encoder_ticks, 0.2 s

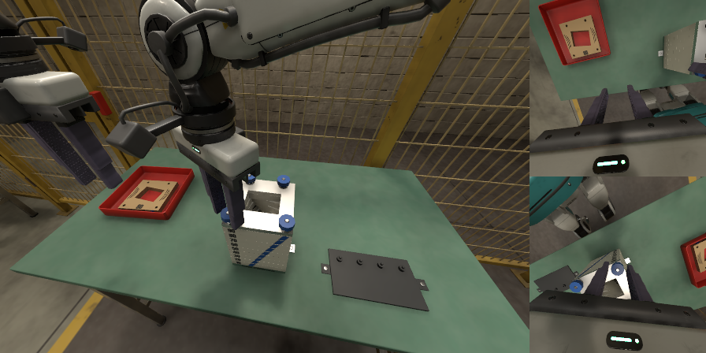R joints 135 -3 -112 89 -42 73 116, 359 74 203, 0 0 -100, 66 75 0, 42. L joints 129 61 -101 106 -65 107 -141, 388 306 262, 0 0 -100, -14 -99 0, 46. Torso joints 345. Base. Head 1 41. Camera 154 2 473, 76 1 -65, 2 -100 0
3588,2010,774,3060,1573,2881,3373,42,3520,2740,899,3254,1312,3269,442,46,345,0,0,2048,2060,2513

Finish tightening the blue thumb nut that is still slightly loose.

3589,2009,774,3057,1575,2884,3373,43,3520,2740,899,3254,1312,3269,442,46,345,0,0,2048,2060,2513
